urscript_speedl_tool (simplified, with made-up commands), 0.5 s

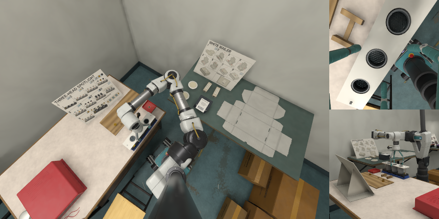R -183 874 153, 0 100 0, 82 0 -58, 113, tips 0 -63 199, 55 31 200, -55 31 200. Base. Camera 986, 0 93 36, 100 0 0

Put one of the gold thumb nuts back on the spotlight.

speedl(in_tool([0.014, -0.023, -0.089, 0.00, 0.01, -0.17]), a=5)
rq_move(93)
set_thumb([0.000, 0.005, 0.000])
set_index([-0.003, -0.002, 0.000])
set_middle([0.002, -0.002, 0.000])
set_base([0.000, 0.000, 0.000])
